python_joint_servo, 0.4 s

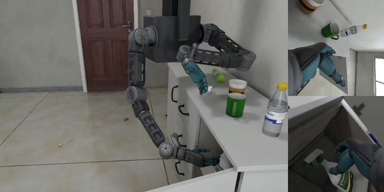R joints 16 15 -23 50 136 -46 -43, 563 -95 621, 5 99 -13, 100 -4 6, 56, tips 15 11 124, 24 82 125, 6 83 125, -10 40 66. L joints 69 7 -88 120 9 -103 -150, 448 -136 963, 75 -65 -11, -43 -60 68, 96, tips 15 12 123, 21 -106 124, 4 -107 125, -13 -107 122. Torso joints 240. Base. Camera 1210 -734 1281, -85 37 -38, 41 91 -1
right.servo_j([0.283, 0.255, -0.405, 0.875, 2.370, -0.808, -0.752])
right.gripper.move(0.056)
right.move_thumb(0.015, 0.011, 0.124)
right.move_index(0.024, 0.082, 0.125)
right.move_middle(0.006, 0.083, 0.125)
right.move_ring(-0.010, 0.040, 0.066)
left.servo_j([1.200, 0.128, -1.539, 2.087, 0.165, -1.794, -2.619])
left.gripper.move(0.096)
left.move_thumb(0.015, 0.012, 0.123)
left.move_index(0.021, -0.106, 0.124)
left.move_middle(0.004, -0.107, 0.125)
left.move_ring(-0.013, -0.107, 0.122)
torso.move(0.240)
base.move(0.000, 0.000, 0.000)

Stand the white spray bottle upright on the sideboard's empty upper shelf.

right.servo_j([0.193, 0.396, -0.364, 0.954, 2.428, -0.897, -0.731])
right.move_index(0.024, 0.083, 0.125)
right.move_middle(0.006, 0.084, 0.125)
left.servo_j([1.201, 0.129, -1.538, 2.088, 0.166, -1.794, -2.619])
